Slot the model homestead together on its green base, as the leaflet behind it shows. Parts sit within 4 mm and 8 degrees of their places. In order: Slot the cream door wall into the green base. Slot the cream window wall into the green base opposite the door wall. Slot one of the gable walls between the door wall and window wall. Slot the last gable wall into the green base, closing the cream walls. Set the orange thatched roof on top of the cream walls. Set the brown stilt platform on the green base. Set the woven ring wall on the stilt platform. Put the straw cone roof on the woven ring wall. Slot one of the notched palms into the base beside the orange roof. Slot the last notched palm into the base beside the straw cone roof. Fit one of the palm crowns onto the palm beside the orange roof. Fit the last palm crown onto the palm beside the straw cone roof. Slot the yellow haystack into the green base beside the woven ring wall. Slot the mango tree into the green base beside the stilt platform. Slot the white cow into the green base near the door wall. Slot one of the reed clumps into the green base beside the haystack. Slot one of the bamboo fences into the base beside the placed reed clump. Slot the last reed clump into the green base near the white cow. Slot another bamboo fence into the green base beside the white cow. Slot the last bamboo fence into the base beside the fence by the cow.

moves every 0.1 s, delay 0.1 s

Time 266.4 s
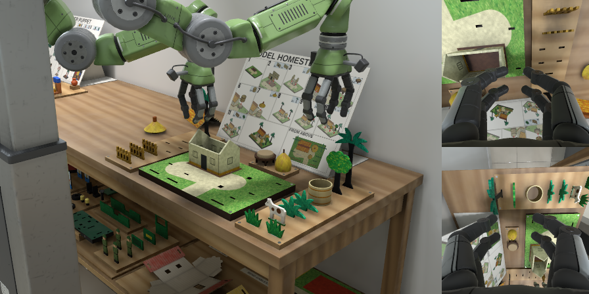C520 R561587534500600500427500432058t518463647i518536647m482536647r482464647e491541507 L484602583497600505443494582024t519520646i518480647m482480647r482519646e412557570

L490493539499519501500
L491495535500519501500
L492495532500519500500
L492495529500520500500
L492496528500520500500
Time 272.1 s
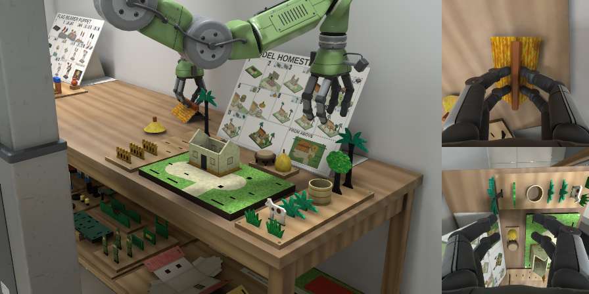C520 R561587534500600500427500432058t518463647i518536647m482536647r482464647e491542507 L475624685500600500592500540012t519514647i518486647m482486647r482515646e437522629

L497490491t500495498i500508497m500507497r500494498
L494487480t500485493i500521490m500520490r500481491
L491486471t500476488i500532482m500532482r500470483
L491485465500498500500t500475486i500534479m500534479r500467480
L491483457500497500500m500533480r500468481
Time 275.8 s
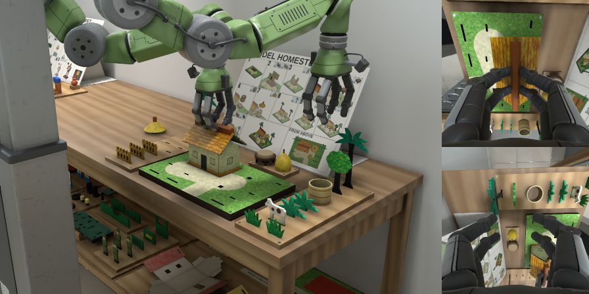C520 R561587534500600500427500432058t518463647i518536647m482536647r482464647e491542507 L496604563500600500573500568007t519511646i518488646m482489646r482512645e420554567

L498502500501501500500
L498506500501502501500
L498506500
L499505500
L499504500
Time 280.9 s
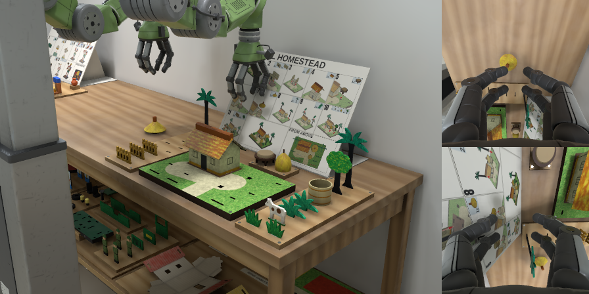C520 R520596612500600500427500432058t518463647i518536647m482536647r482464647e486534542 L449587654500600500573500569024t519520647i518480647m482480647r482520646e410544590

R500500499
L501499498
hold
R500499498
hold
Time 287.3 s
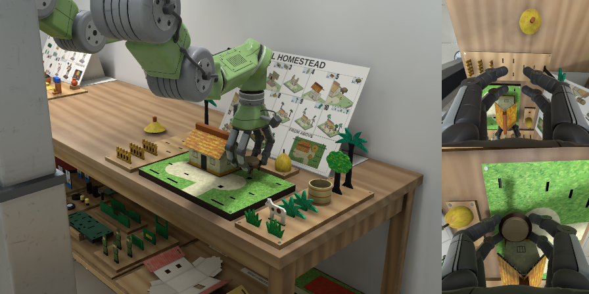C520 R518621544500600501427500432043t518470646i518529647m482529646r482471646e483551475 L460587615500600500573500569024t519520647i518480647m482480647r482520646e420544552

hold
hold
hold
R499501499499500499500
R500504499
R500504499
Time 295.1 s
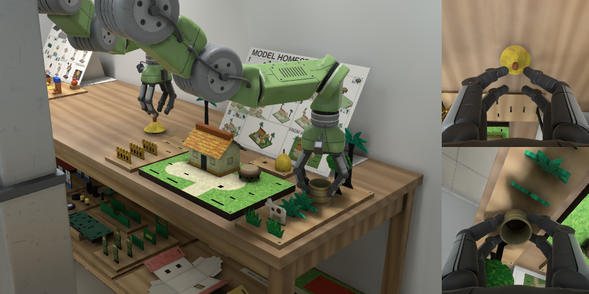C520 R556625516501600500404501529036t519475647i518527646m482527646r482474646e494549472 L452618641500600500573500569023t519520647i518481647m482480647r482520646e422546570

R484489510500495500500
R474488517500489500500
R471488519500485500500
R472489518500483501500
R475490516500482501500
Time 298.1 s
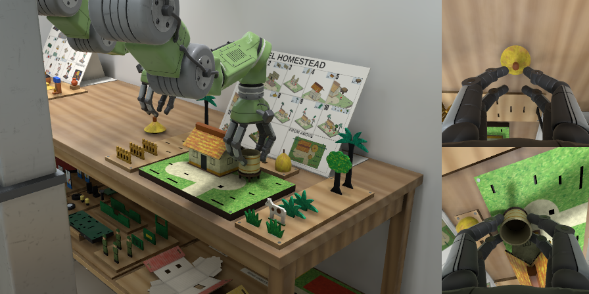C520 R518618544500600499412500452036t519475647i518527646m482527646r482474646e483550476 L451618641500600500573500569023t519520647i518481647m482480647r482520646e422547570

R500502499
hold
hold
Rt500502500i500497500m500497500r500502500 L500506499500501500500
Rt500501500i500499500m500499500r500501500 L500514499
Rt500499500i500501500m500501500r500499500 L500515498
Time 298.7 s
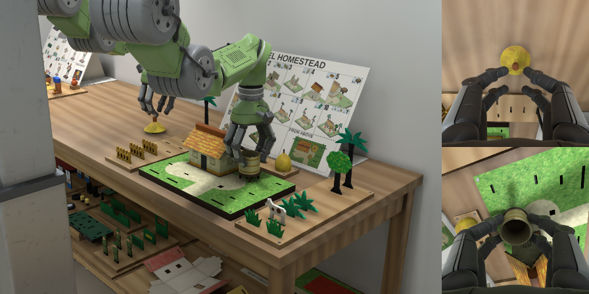C520 R518618544500600499412500452036t519475647i518527647m482527646r482474646e483550476 L451619641500600500573500568023t519520647i518481647m482480647r482520646e422547570

Rt500498500i500502500m500502500r500498500 L500512499
Rt500497500i500502500m500502500r500497500 L500507498500500500500
Rt500497500i500503500m500503500r500497500
Rt500493500i500506500m500506500r500494500
R500498499i500505500m500504500
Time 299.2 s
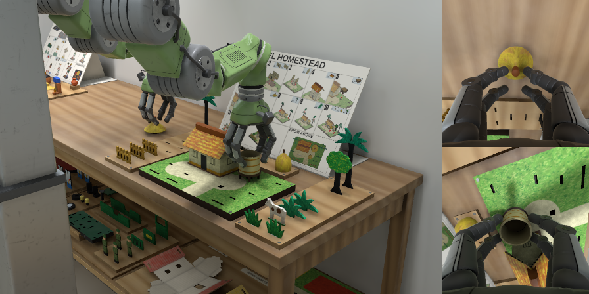C520 R518618544500600499412500452042t519471647i518529647m482530647r482471646e483550476 L452625641500600500573500568023t519520647i518481647m482480647r482520646e423548571

R500493499m500503500
R500487499
R501486497
R502487496
R504489493
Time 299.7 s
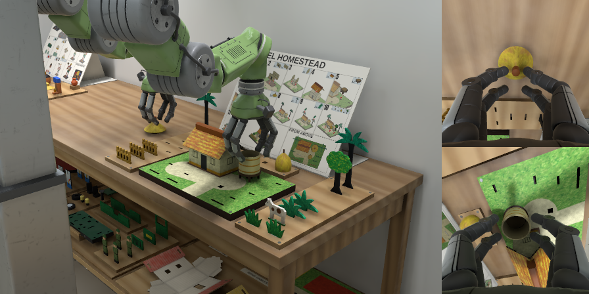C520 R518614544500600499412500452052t519466647i518534647m482534647r482466646e482549475 L452624641500600500573500568023t519520647i518481647m482480647r482520646e423548571

R507489490
R511487485500498500500
R516483479500497500500
R525478472500495500500
R532476467500494500500
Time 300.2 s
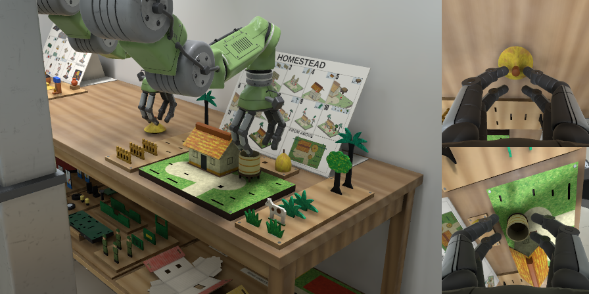C520 R523607537500600499413500450052t519466647i518534647m482534647r482466646e482547472 L452624641500600500573500568023t519520647i518481647m482480647r482520646e423548571

R537477466500492500500
R540480466500491500500
R543482467500491500500
R543483467499492500500
R542482468499493500500
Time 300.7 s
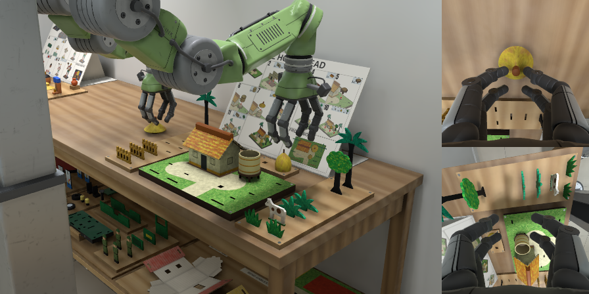C520 R544596520500600501421500438053t519466647i518534647m482534647r482466646e486545469 L452624641500600500573500568023t519520647i518481647m482480647r482520646e423548571

R539481470500494499500
R530484475
R520488482 L499499499
R509494491499500500500
R502497497
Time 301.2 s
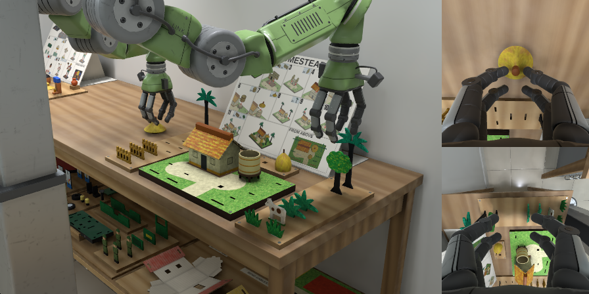C520 R562588506500600501427500432053t519466647i518534647m482534647r482466646e496542470 L452624641500600500573500568023t519520647i518481647m482480647r482520646e423548571

hold
hold
hold
hold
Rt500506500i500494500m500495500r500505500 Lt500495500i500505500m500505500r500496501
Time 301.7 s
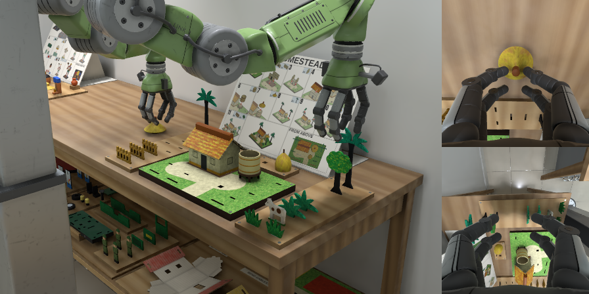C520 R562587506500600500427500432053t519466647i518534647m482534647r482466646e496541470 L452624641500600500573500568023t519520647i518481647m482480647r482520646e423548571

Rt500512500i500489500m500489500r500511500
Rt500513500i500488500m500488500r500512500 Lt500495500i500506500m500505500r500496500
Rt500513500i500488500m500488500r500512500 Lt500495500i500506500m500505500r500494500
Rt500506500i500489500m500489500r500511500 Lt500495500i500506500m500505500r500494500
Rt500506500i500495500m500495500r500505500 Lt500499500i500501500m500505500r500495500
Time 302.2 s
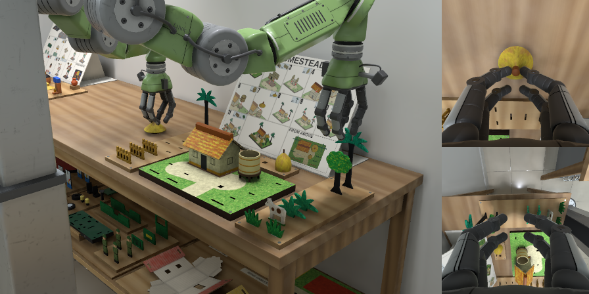C520 R562587506500600500427500432023t519481647i518521647m482521647r482479646e496541470 L452624641500600500573500568011t519513647i518487647m482487647r482514647e423548571

Ri500495500m500495500r500505500 Lm500505500r500494500
Rt500505498i500495498m500495498r500504498 Lm500505500r500494500
Rt500501500i500498500m500498500r500502500 Li500501499m500505500r500494500
Lt500496499i500506498m500503499r500496498
Lt500491497i500513495m500510495r500490495
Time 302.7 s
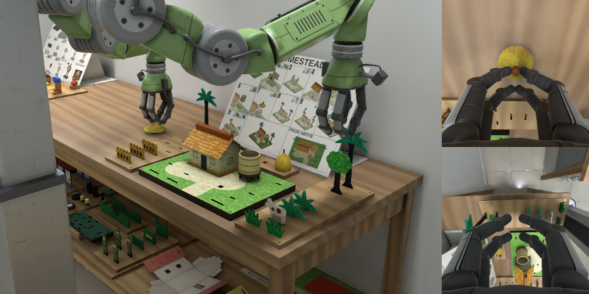C520 R562587506500600500427500432013t519486647i518514647m482515646r482485646e496541470 L452624641500600500573500568010t519513647i518487647m482493647r482506647e423548571

Lt500486494i500520491m500516491r500484490
Lt500485493i500521490m500518490r500482490
Li500522490
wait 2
L500496498i500521490
L502492496
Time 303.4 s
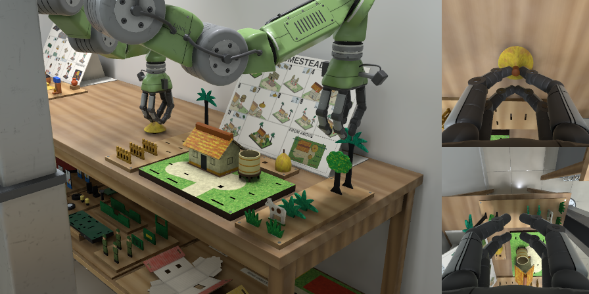C520 R562587506500600500427500432013t519486647i518515647m482515647r482485646e496541470 L452624641500600500573500568007t519512647i518489647m482494646r482505645e423548571

L509488488
L518485475
L525482466
L529480461
L531479460
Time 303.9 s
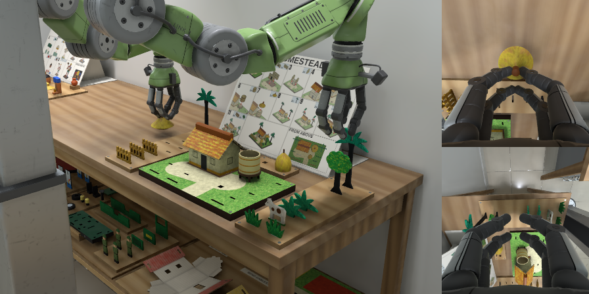C520 R562587506500600500427500432013t519486647i518515647m482515647r482485646e496541470 L460617630500600501573500568007t519512647i518489647m482494646r482505645e423550563

L531478459
L531477460
L530476460
L530476460
L530477460
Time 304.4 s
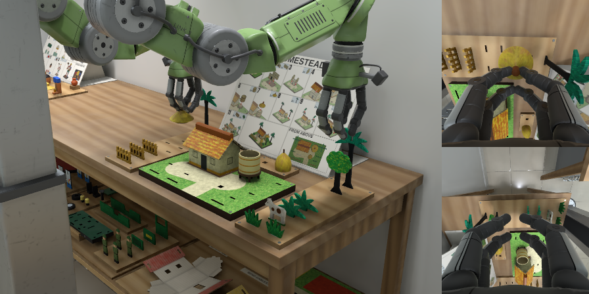C520 R563587506500600500427500432013t519486647i518515647m482515647r482485646e496541470 L477605609500600501573499568007t519512647i518489647m482494646r482505645e425550552

L529479458
L529482457
L528485456
L528486455
L528487454
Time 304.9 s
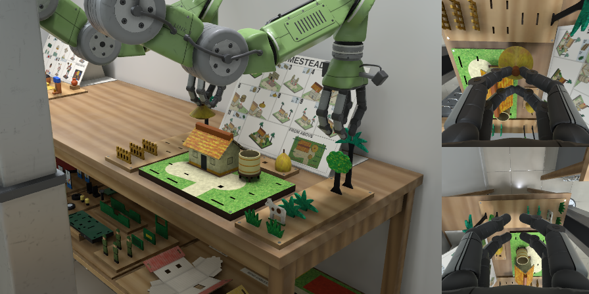C520 R563587506500600500427500432013t519486647i518515647m482515647r482485646e496541470 L491596588500600501573500568007t519512647i518489647m482494646r482505645e429548545

L528488455
L528491455
L527493454
L527496453
L527499453
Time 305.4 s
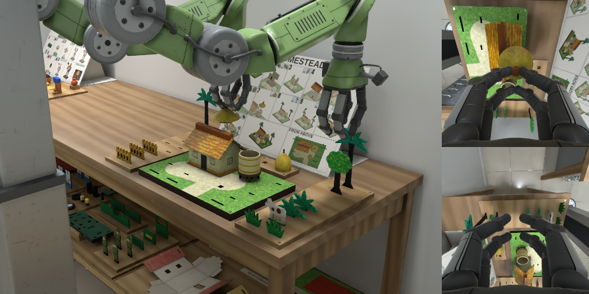C520 R563587506500600500427500432013t519486647i518515647m482515647r482485646e496541470 L509590561500600501573500568007t519512647i518489647m482494646r482505645e436547540

L526506456
L523514461
L517521471
L509524483
L503520494
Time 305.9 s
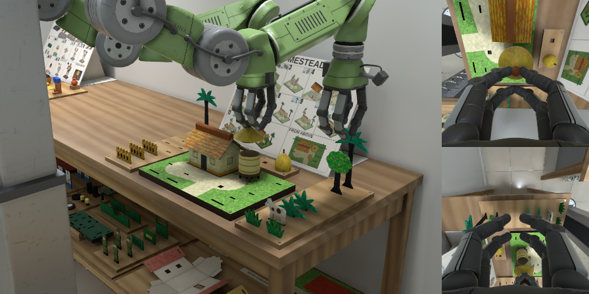C520 R563587505500600500427500432013t519486647i518515647m482515647r482485646e496541470 L521597541499600500573500568007t519512647i518489647m482494646r482505645e445547534

L499512500
L498505501
hold
hold
hold
hold
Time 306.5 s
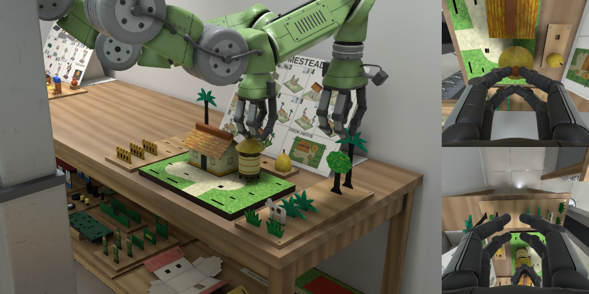C520 R563587505500600500427500432013t519486647i518515647m482515647r482485646e496541470 L522602540500600500573500568007t519512647i518489647m482494646r482505645e445549533

hold
R498499501 L497499501
hold
L498499501
hold
hold
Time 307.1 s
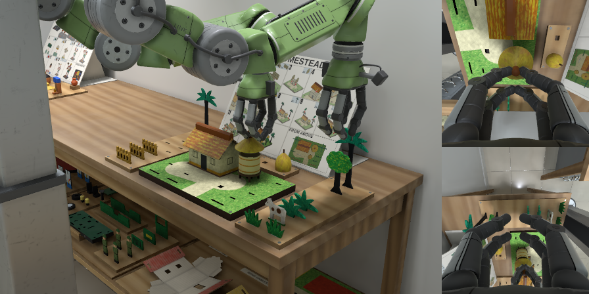C520 R563587506500600500427500432013t519486647i518515647m482515647r482485646e496541470 L521602540500600500573500568007t519512647i518489647m482494646r482505645e445549533

L499502500
L499504500500499500500
L499504500
L499503500
R498499500 L499502499
L499503499
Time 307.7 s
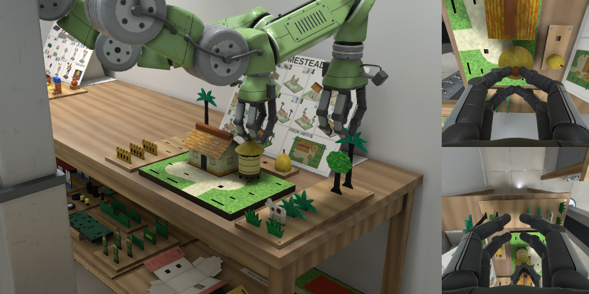C520 R563587506500600500427500432013t519486647i518515647m482515647r482485646e496541470 L521604540500600500573500569007t519512647i518489647m482494646r482505645e445549533

hold
L498502501
L498502501
L498503500
hold
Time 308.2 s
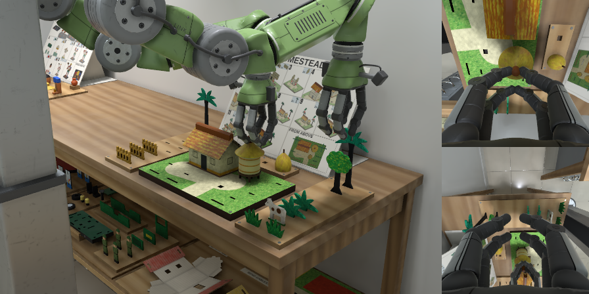C520 R563587506500600500427500432013t519486647i518515647m482515647r482485646e496541470 L521605540500600500573500569007t519512647i518489647m482494646r482505645e445549533

hold
hold
Lt500493497i500511496m500509496r500491496
Lt500499500i500501500m500501500r500499500
Lt500501500i500499500m500499500r500501500
Lt500501500i500498500m500499500r500501500
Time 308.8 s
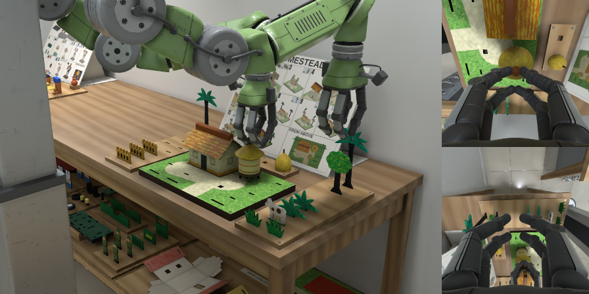C520 R562587506500600500427500432013t519486647i518515647m482515647r482485646e496541470 L521606540500600500573500569010t519513647i518487647m482493646r482506646e445550533

Lt500502499i500498499m500498499r500502499
Lt500503499i500498499m500498499r500502499
Lt500507500i500494500m500490500r500511500
Lt500505500i500495500m500490501r500511501
Lt500502500m500491501
hold
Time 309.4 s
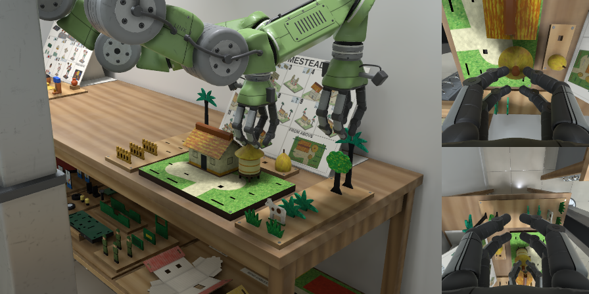C520 R563587506500600500427500432013t519486647i518515647m482515647r482485646e496541470 L521606540500600500573500569023t519520646i518481647m482484646r482516646e445550533

L499496500r500502500
L499490501
L496485507
L491484519
L486484531499500499500
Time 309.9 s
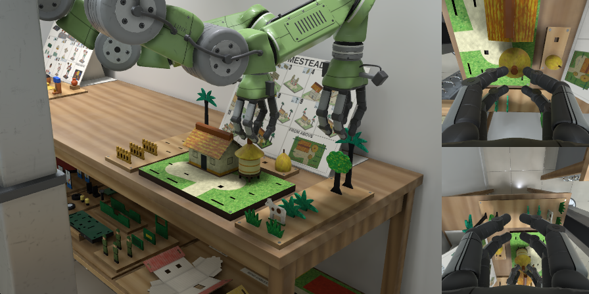C520 R563587506500600500427500432013t519486647i518515647m482515647r482485646e496541470 L521602541500600500573500569023t519519646i518481647m482481646r482519646e444549534

L482483541498500499500
L480482547498500498500
L480482549498500498500
L481483549498500498500
L482485549498500498500
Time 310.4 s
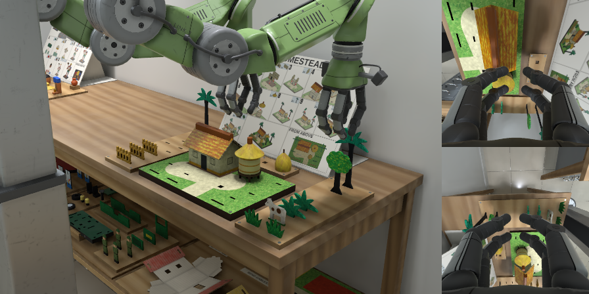C520 R562587506500600500427500432013t519486647i518515647m482515647r482485646e496541470 L512592566504600496573500569023t519519646i518481647m482481646r482519646e439548541

L482487549497500497500
L482489550497500497500
L482492551497500497500
L482495552497500497500
L482497551498500497500
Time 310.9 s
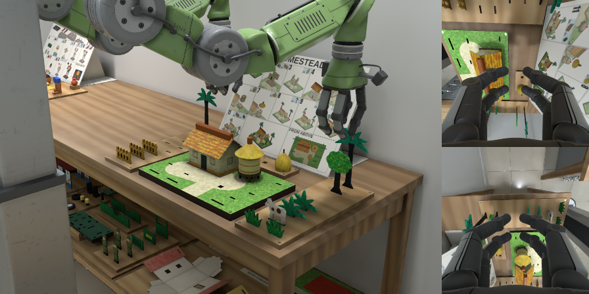C520 R562587506500600500427500432013t519486647i518515647m482515647r482485646e496541470 L503587593509599490573500569023t519519646i518481647m482481646r482519646e437544552

L481498551498500498500
L480501550498500498500
L480505550499500498500
L482510544500500498500
L486515535500500499500
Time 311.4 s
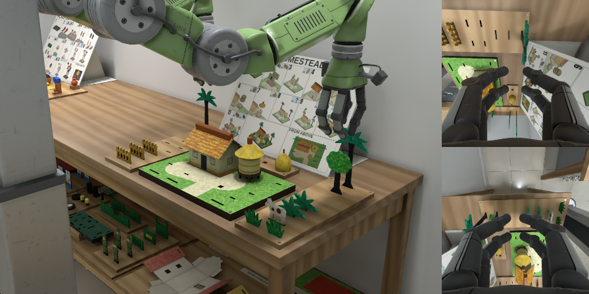C520 R562587506500600500427500432013t519486647i518515647m482515647r482485646e496541470 L493588620513598485573500568023t519519646i518481647m482481646r482519646e437539568

L491521522
L496526509
L498526500
L499520498
L500511498
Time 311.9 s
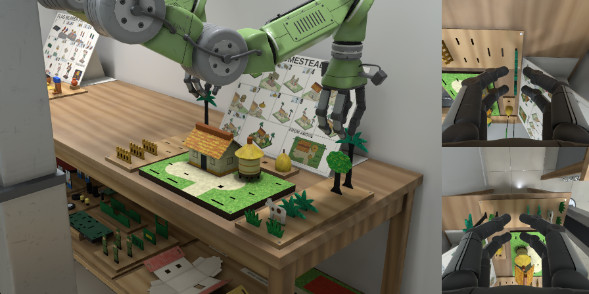C520 R562587506500600500427500432013t519486647i518515647m482515647r482485646e496541470 L489600628514598485573501568023t519519646i518481647m482481646r482519646e437539574

L500504499
hold
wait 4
L499499498
L500499497
hold
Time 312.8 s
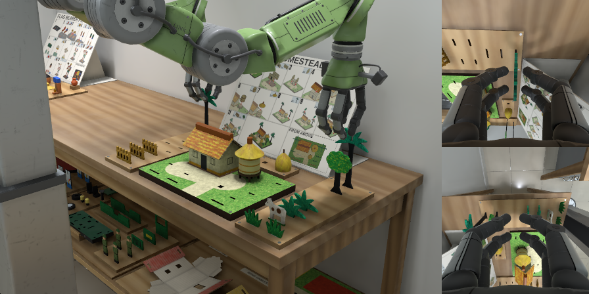C520 R562587506500600500427500432013t519486647i518515647m482515647r482485646e496541470 L490602628514598485573500568023t519519646i518481647m482481646r482519646e437540574

L499499499
hold
R500499501 Lt500498500i500503500m500502500r500498500
R503499508501499500500 L499499499500500499500t500496500i500505500m500505500r500496500
R508500517502499501500 L500499500t500496500i500505500r500496500
R516499529505500504500 Lt500496500i500505500m500505500r500496500
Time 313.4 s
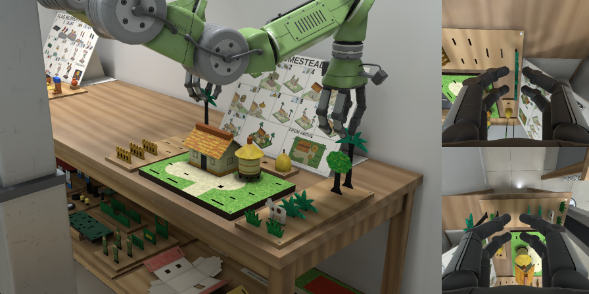C520 R563587507500600500427500431013t519486647i518515647m482515647r482485646e497541471 L490602628514598485573500568019t519517646i518483647m482482646r482518646e436540574

R522500540507500506500 Lt500496500i500505500m500505500r500496500
R525503544508500507500 Lt500496500i500505500m500505500r500496500
R524507543509500507500 L499500499t500496500i500505500m500505500r500496500
R518512535507500505500 Lt500496500i500505500m500505500r500496500
R511517525505500502500 L498498499t500496500i500505500m500505500r500496500
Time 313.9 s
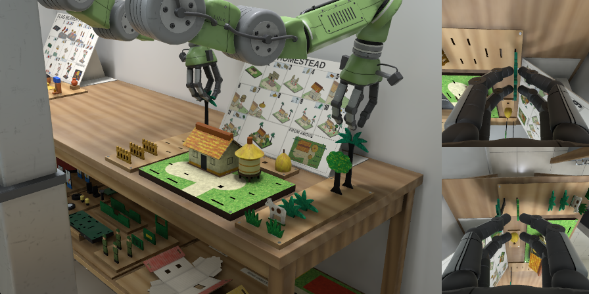C520 R574589528488599511427499431013t519486647i518515647m482515647r482485646e515534482 L490603628515598485573500568005t519511646i518490647m482490647r482512646e436540574

R505521512 L498492499t500501500i500501500m500505500r500495500
R500523503 L498487497t500495497i500509495m500508496r500492496
R498521499 L498488489t500484492i500523487m500521488r500478488
R499516499 L497492479t500475486i500533478m500533477r500467478
R500508499 L496493467t500475485i500535476m500534476r500465477
